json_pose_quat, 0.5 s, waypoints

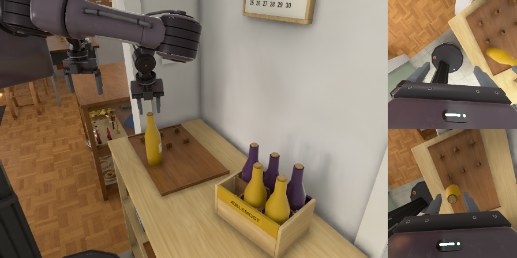R 426 -114 241, 16 21 -97, 79 -61 0, 53. L 305 109 304, 0 0 -100, 49 -87 0, 110. Base. Camera -168 -887 660, 65 60 -47, 67 -74 -3
{"right": {"position": [0.426, -0.114, 0.241], "rotation": [0.058, -0.891, -0.435, -0.119], "gripper": 0.053}, "left": {"position": [0.305, 0.109, 0.304], "rotation": [0.001, -0.967, -0.256, 0.002], "gripper": 0.110}, "base": [0.000, 0.000, 0.000]}

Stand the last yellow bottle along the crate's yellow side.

{"right": {"position": [0.426, -0.114, 0.196]}, "left": {"position": [0.305, 0.108, 0.304]}}
